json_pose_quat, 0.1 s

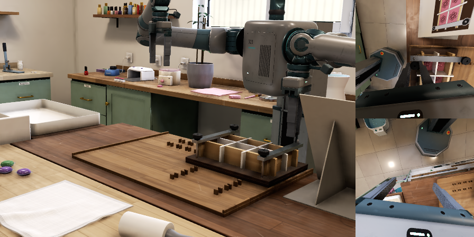R 468 -231 274, 0 0 -100, 0 100 0, 128. L 354 474 124, 0 0 -100, 87 49 0, 28. Base. Camera 1249 1432 425, -46 -87 -21, -89 46 3
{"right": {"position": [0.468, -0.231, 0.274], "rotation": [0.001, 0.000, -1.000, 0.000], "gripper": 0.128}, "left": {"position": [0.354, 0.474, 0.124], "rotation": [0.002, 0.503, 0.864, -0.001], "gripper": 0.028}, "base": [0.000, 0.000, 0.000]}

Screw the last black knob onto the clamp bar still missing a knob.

{"left": {"position": [0.351, 0.480, 0.122], "rotation": [0.002, 0.480, 0.877, -0.002], "gripper": 0.000}}
